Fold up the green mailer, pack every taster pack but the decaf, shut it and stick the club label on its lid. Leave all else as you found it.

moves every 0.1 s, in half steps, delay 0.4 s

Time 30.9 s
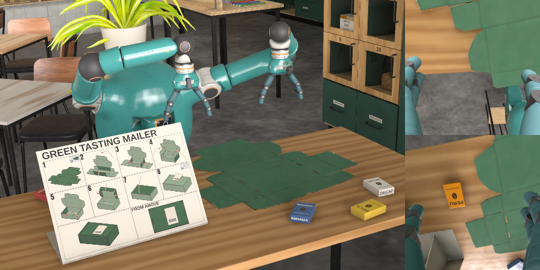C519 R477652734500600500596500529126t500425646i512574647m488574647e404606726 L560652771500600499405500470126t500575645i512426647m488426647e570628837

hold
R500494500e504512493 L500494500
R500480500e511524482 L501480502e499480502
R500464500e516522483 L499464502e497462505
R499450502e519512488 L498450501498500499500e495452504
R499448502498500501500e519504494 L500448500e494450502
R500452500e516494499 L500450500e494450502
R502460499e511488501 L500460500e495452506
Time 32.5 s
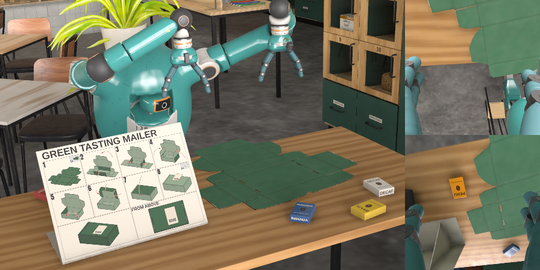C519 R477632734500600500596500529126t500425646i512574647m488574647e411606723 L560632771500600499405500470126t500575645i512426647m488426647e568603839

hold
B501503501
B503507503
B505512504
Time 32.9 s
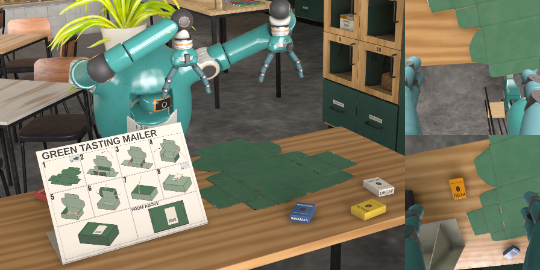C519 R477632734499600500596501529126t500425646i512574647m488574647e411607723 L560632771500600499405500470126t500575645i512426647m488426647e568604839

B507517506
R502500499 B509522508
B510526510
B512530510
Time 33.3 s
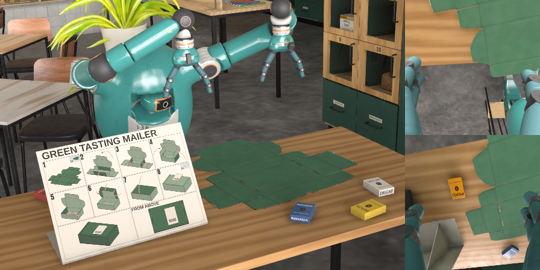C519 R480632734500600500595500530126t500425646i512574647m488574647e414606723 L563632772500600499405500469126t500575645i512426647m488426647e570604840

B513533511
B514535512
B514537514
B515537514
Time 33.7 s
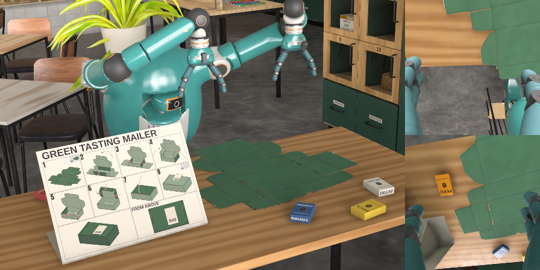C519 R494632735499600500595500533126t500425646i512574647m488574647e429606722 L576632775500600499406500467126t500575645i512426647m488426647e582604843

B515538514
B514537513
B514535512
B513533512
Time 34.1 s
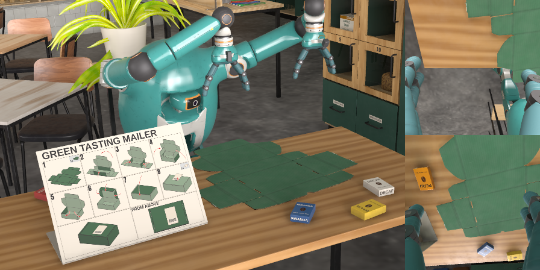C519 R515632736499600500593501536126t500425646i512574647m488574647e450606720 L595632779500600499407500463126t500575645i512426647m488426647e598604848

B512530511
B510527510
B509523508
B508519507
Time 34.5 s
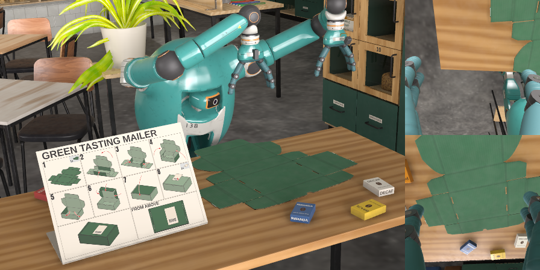C519 R535632738499600500592501540126t500425646i512574647m488574647e471606720 L614632784500600499409500459126t500575645i512426647m488426647e614604853

B506514505
B504509503
hold
hold
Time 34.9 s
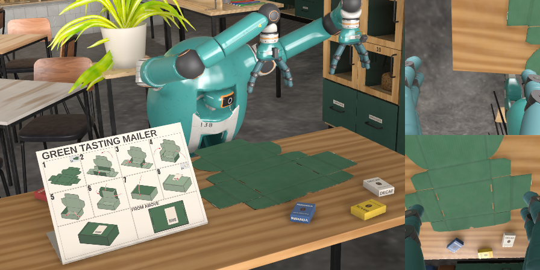C519 R549632740499600500591501542126t500425646i512574647m488574647e485606721 L626632789500600499410500457126t500575645i512426647m488426647e624604857

hold
R470524482501498498500t500507500i500493500m500493500e455498476
R441550463501496496500t500512500i500488500m500488500e410496456
R419566453503496495500t500511500i500489500m500489500e377490453
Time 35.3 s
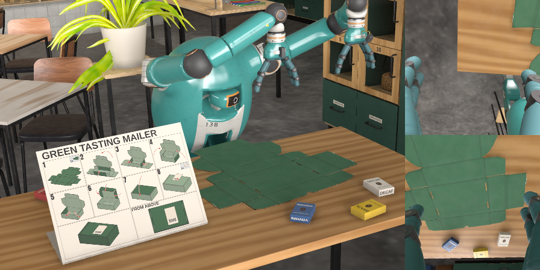C519 R552632741499600500590501543126t500425646i512574647m488574647e488606721 L629632789500600499410500457126t500575645i512426647m488426647e627604858

R412570451505494494500t500509499i500490499m500490499e371496461
R410572450505494494500t500507500i500489500m500489500e375522467
R412574449505496494500t500506500i500489500m500489500e386542474
R414570449505496494500t500506500i500488500m500488500
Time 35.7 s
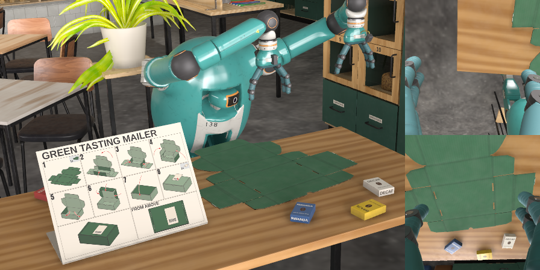C519 R541641734502600501590498544110t500436646i512563647m488563647e472605714 L629632789500600499410500457126t500575645i512426647m488426647e627604858

R412572449503494495500t500507500i500489500m500489500
R412572451502494493500t500507500i500496500m500496500
R416572450502494493500t500508500i500495500m500495500
R424578454503496495500t500508500i500496500m500496500
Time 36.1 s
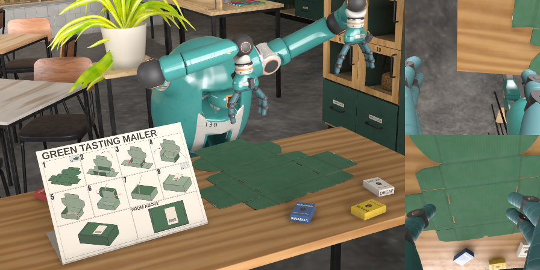C519 R522657724506600504588492548090t500444646i512550647m488550647e446612708 L629632789500600499410500457126t500575645i512426647m488426647e627604858

R434584461503496497500t500498500i500499500m500499500
R460586477t500507499i500492499m500492499
R484580490t500501500i500499500m500499500
R498550499t500504500
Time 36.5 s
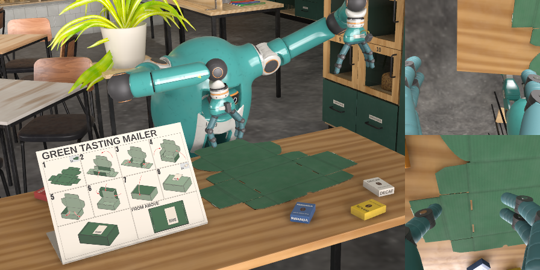C519 R504673714511599506585487551074t500452646i512543647m488543647e423621710 L629632789500600499410500457126t500575645i512426647m488426647e627604858

R500518500t500502500m500502500
Ri500501500
Rt500502500
hold
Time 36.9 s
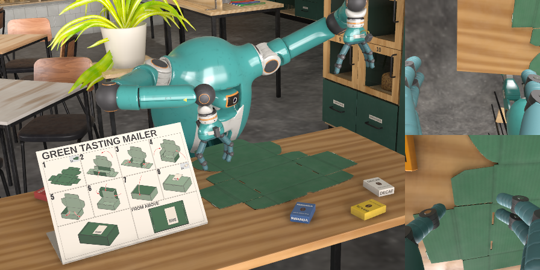C519 R499689711511599508584486552068t500455646i512540647m488540647e418628712 L629632789500600499410500457126t500575645i512426647m488426647e627604858

hold
hold
R502500499
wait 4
L497502497499500502500
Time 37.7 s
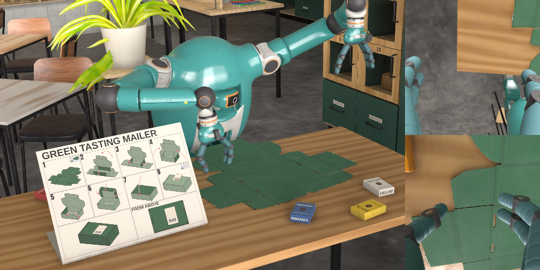C519 R499689711512599507584486552066t500458646i512541647m488541646e418628712 L629632789500600499410500457126t500575645i512426647m488426647e627604858

L491506492497502505500
L484510490494504508500
L476512484491504513500
L469514480491504517500
L461516476487506521500
L454518472485506525500
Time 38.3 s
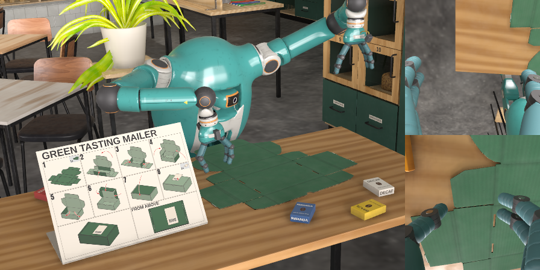C519 R499689710511599507584486552066t500458646i512541647m488541646e418628712 L627633788498600498409497458126t500575645i512426647m488426647e627604858

L447516470483504528500
L438512467481502533500
L431508466481502539500
L426502464480500544500
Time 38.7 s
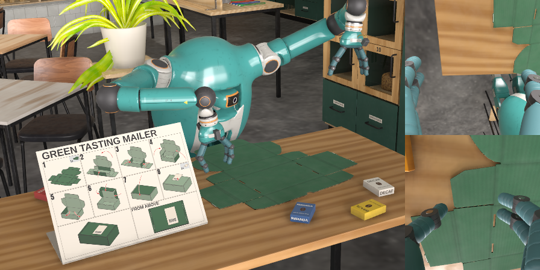C519 R499689710511599507584486552066t500458646i512541647m488541646e418628712 L620636783485598490409482462126t500575645i512426647m488426647e627606859

L423494460478496546500e506522507
L423484459478492553500e508528506
L423474459479490556500e508528506
L428466457481486560500e506526507
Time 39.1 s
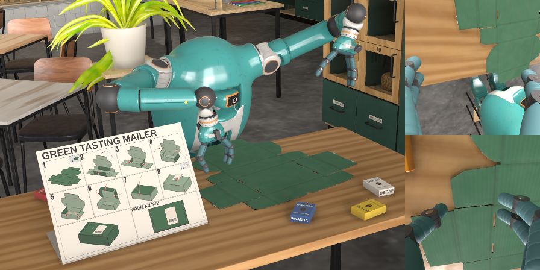C519 R499689710511599507584486552066t500458646i512541647m488541646e418628712 L605638776460589478417455468126t500575645i512426647m488426647e628608860

L438460454484480563500e506530507
L450454450489474566500e507532504
L465452448494470569500
L482456447498466570500
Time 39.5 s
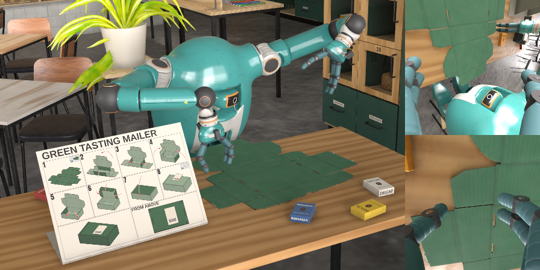C519 R499689710511599507584486552066t500458646i512541647m488541646e418628712 L588633766432564463442423474126t500575645i512426647m488426647e629613861

L500466444506462569500
L516478441513458571500e506538500
L530498439521456569500e506536498
L540520440531454568500e506538498
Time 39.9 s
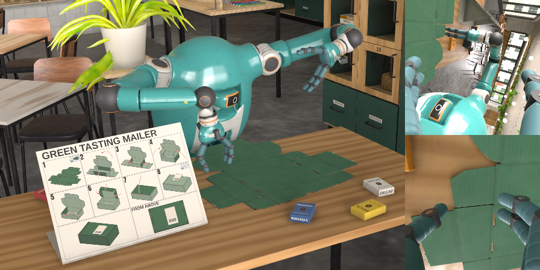C519 R499689710511599507584486552066t500458646i512541647m488541646e418628712 L578623755419523446490404473126t500575645i512426647m488426647e631619861

L543540443539454566500e505538490
L543558449546458563500
L539574455552460562500
L534584460558462560500e506530477
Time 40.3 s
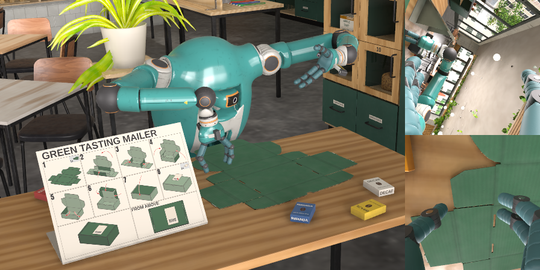C519 R499689710511599507584486552066t500458646i512541647m488541646e418628712 L582619742436493423547418468126t500575645i512426647m488426647e632626861

L526584467558466555500e505524469
R500498500 L513582473558470554500e507520460
L502570479557472552500e507514454
L494562487556474546500e506510452
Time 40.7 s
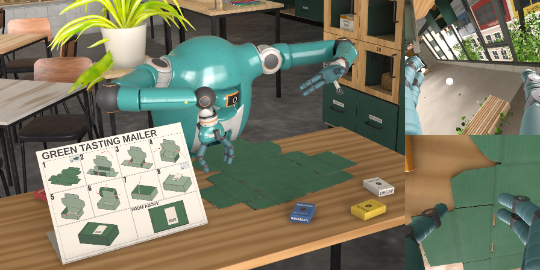C519 R499689710511599507584486552066t500458646i512541647m488541646e418628712 L592632731465500406587462468126t500575645i512426647m488426647e633634857

L486546494552478541500e503498449
L477550501551482537500e504500451
L471542509551484531500e501494448
L464542519552486526500e501492449
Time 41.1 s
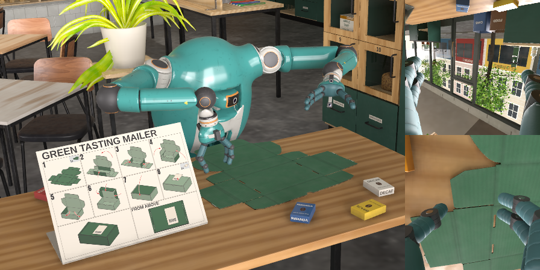C519 R499689710511599507584486552066t500458646i512541647m488541646e418628712 L594649725479530407598512482126t500575645i512426647m488426647e634637848

L462532526550488520500e500486450
L462530532549488517500e497486449
L467518535545490511500e497480455
L468520541544492508500e496482457
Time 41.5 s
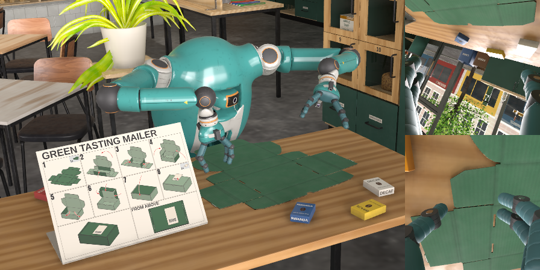C519 R499688710511599507584486552066t500458646i512541647m488541646e418628712 L589660726480558421592539505126t500575645i512426647m488426647e635637837

L472512544543494504500e494478458
L476506545540494501500e492480459
L480504544537496497500e493482462
L485500542534496496500e495480470
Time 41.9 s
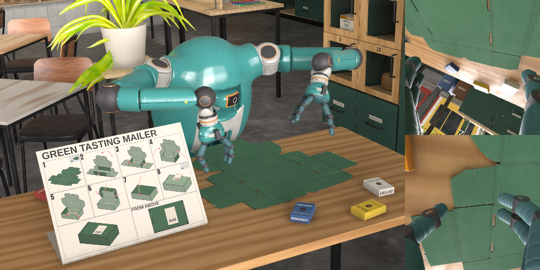C519 R499689710511599507584486552066t500458646i512541647m488541646e418628712 L581667734478579443586544527126t500575645i512426647m488426647e634633828

L489496539530496495500e494480473
L490492536525496494500e493480475
L493494533523498493500e494482479
L496494528519498494500e492484480
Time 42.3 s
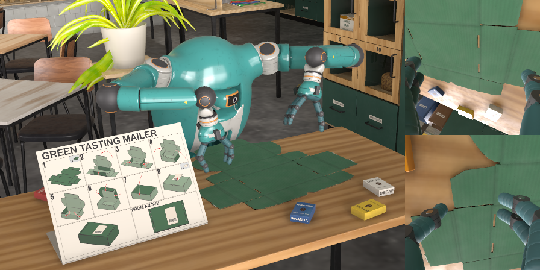C519 R499689711511599507584486552066t500458646i512541647m488541646e418628712 L576668744480592467584533542126t500575645i512426647m488426647e633629820

L498494521517498495500e495486485
L499494517513498496500
L500494513508500498500
L498498509506500498500
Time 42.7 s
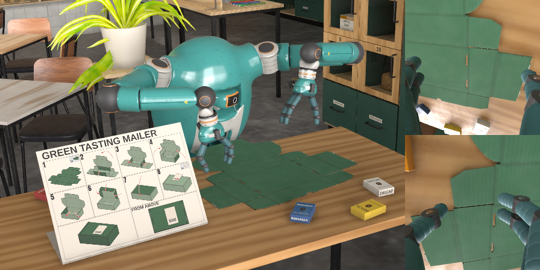C519 R499689710512599507584486552066t500458646i512541647m488541646e418628712 L574667752485598484584521549126t500575645i512426647m488426647e632625816

hold
L500500500
hold
hold
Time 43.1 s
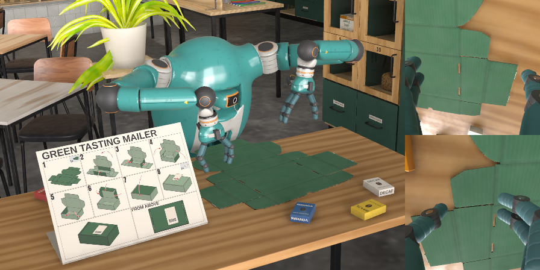C519 R499689710512599507584486552066t500458646i512541647m488541646e418628712 L574666756488599492584515552126t500575645i512426647m488426647e631623814

hold
L500528500t500497500i500503500m500503500
L500558500t500489500i500511500m500511500
L500576500t500488500i500512500m500512500
L500576500t500490500i500511500m500511500
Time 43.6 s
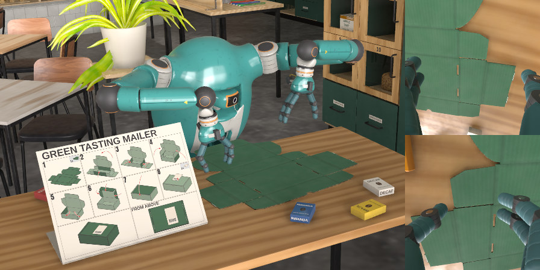C519 R499689710511599507584486552066t500458646i512541647m488541646e418628712 L574666756488599493584514552126t500575645i512426647m488426647e631623814

L498572501t500492500i500511500m500511500
L498560501t500494500i500511500m500511500
L500534500t500494500i500511500m500511500
L500512500t500494500i500511500m500511500
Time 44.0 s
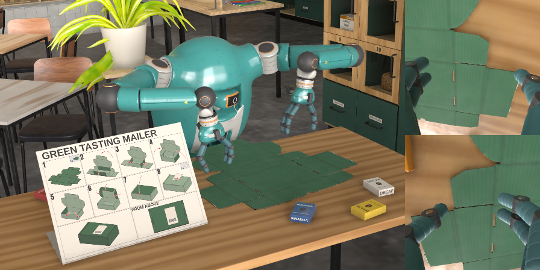C519 R499689710511599507584486552066t500458646i512541647m488541646e418628712 L574680756488599493584514552107t500563646i512439647m488439647e632630815

Lt500493500i500511500m500511500
Lt500492500i500504500m500504500
Lt500492500i500504500m500504500
Lt500491500
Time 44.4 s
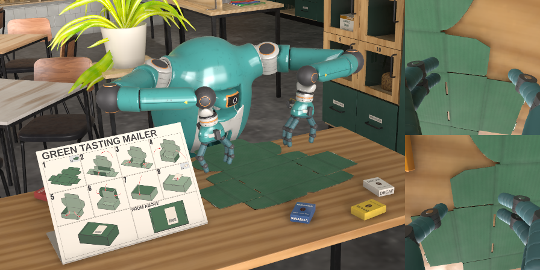C519 R499689710511599507584486552066t500458646i512541647m488541646e418628712 L574689756488599493584514552087t500555646i512451647m488451647e632634815

Lt500499500i500505500m500505500
Lt500488498i500514498m500514498
Lt500498500i500501500m500501500
R500506500 L500506500t500491499i500504500m500504500
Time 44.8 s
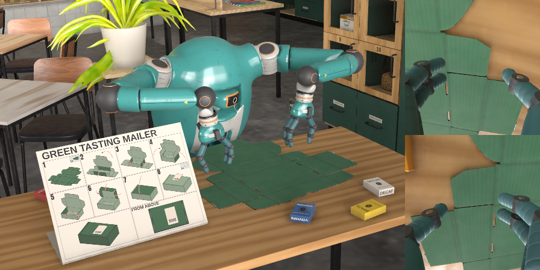C519 R499689710511599507584486552066t500458646i512541647m488541646e418628712 L574689756488599493584514552071t500546646i512458647m488458647e632634815

R497530503 L498528499t500503500i500493500m500493500
R493552504 L493546498i500495500m500495500e499518496
R494548502 L493544498t500504500
R498532501 L498530499i500498500m500498500
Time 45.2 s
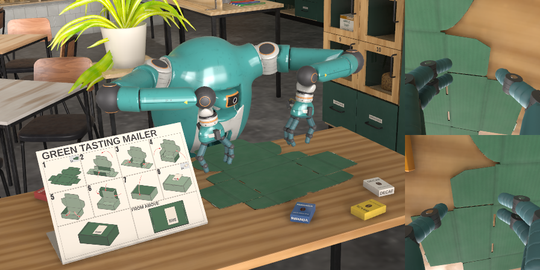C519 R499689710512599507584486552066t500458646i512541647m488541646e418628712 L574689756488599493584514552059t500540646i512464647m488464647e632634815

R500516500 L500516500
R500506500
hold
hold
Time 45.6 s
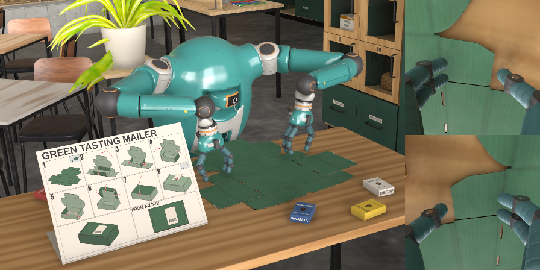C519 R498698711511599507584486552066t500458646i512541647m488541646e417633712 L573697755488599493584514552065t500542645i512459647m488459647e631638814

R513504509 L488504493t500501501
R525504515 L475504485
R529504519501500498500 L471504481
R524504516 L475504485
R516504512t500504500 L483504491t500495500
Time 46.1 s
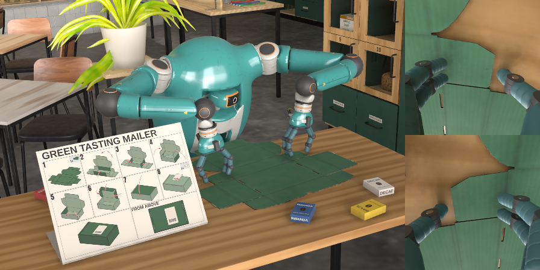C519 R498698711511599507584487552066t500458645i512541647m488541646e418633712 L573698755489599493584513552065t500542645i512459647m488459647e631638813

R508504506t500505500 L493502496t500493500
R502498501t500507500 L498496499t500492500
R501490502 L500490500t500491500
R502478501505500494500t500508500 L500478500495500506500t500491500
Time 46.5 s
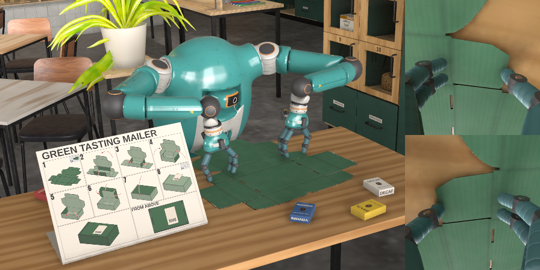C519 R503698714511599506585487552070t500454645i512541647m488541646e422634710 L568697752489599493584513552070t500547646i512459646m488459646e629640807

R505468503506500492500t500509500 L498468499494500508500t500491500
R507464504505500490500 L493464496495502510500t500491499
R510464505505500490500t500510500 L489464493495502510500t500490499
R513464509505500490500t500511499 L487464491493500511500
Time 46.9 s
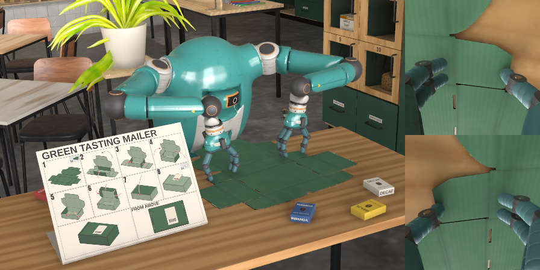C519 R503697714511599507585487552070t500454645i512541647m488541646e421633710 L568696752489599493584513552069t500546646i512459646m488459647e629639809

R516464510505500490500 L483466491493500511500t500489499
R519468513507498489500t500512499 L480468489493500511500t500488499
R519474513507498489500t500512499 L479474487495500510500
R516486510e502492499 L484486490t500487499
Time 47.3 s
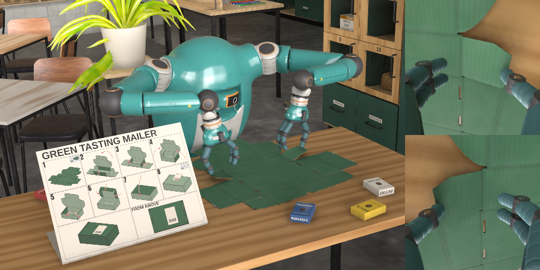C519 R504690715517598510584480551070t500454646i512541647m488541646e419631711 L567689752483598490584520551069t500545646i512459646m488459646e630636811

Rt500512500 L490498495497502505500
hold
Rt500511500 Lt500488500
R502506501 L498506499
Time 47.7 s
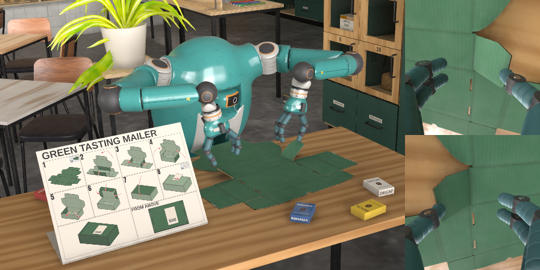C519 R507683716522597513583474550067t500456645i512541647m488541646e419629711 L564682750478597487582525551068t500544645i512459646m488459646e630634810

R490510495502500499500 L510508505500500500500
R475512487499500502500 L524512516501500498500
R467512481497500505500 L533512519503500497500
R465512479496500507500t500498500 L534512521505502494500t500501500
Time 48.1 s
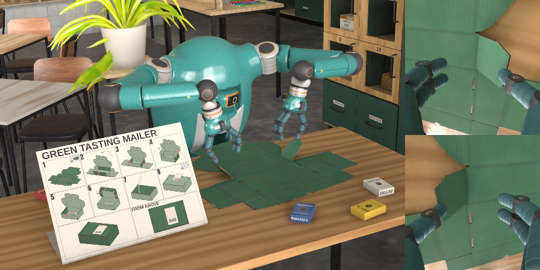C519 R507682716522597513583475550066t500458645i512541647m488541646e419628711 L564682750478597487582525551066t500542645i512459646m488459646e630634810

R470532482493500511500t500492500 L529530519507502489500t500508500
R479554485491500513500t500491500 L521552515508500485500t500510500
R491562492493500512500 L511562507507500488500e493520485
R502556499495500510500 L500556500505500490500e492522480
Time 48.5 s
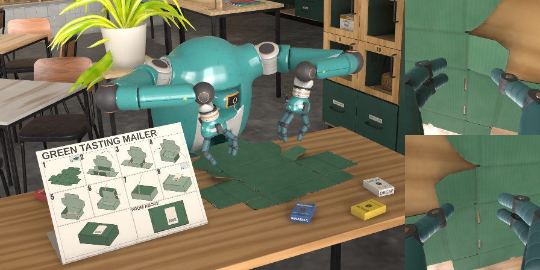C519 R501685713519598512583478551056t500468645i512541647m488541646e416628713 L569684753481597489583522551055t500532645i512459646m488459646e632633815

R514534511495500506500 L486534489504500493500e488520468
R524510516497500503500 L476510484
R525488515 L475488485501500498500
R523472514 L479472487
